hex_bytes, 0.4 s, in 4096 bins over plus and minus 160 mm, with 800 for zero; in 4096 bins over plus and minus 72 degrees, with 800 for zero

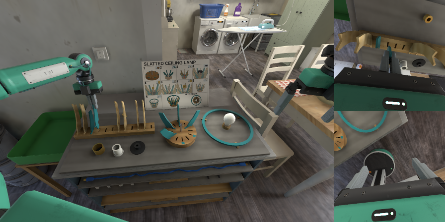R 379 265 279, 0 100 0, 97 0 -24, 110. L -358 441 516, 3 97 -25, 99 -1 11, 4. Base. Head 14 42. Camera 603, 0 67 74, 100 0 0

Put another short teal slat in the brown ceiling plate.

8008008008008008000005F7B1441D7437FD509FF4800800800800800
